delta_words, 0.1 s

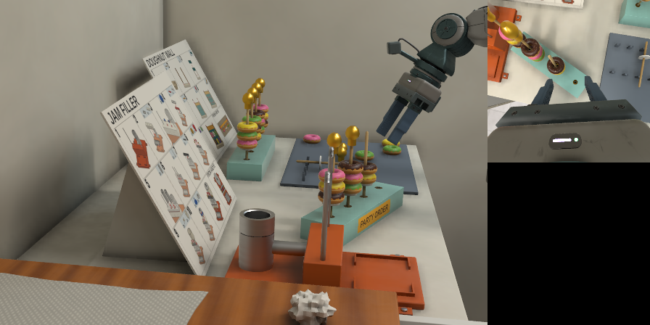R 294 327 1415, -50 86 -6, -12 0 99, 62. Base. Camera 485, 1 27 96, 100 -2 0

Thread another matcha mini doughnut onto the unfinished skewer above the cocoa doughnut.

R left 10 up 9 away 55 tipaway 0 close 1 B500500500
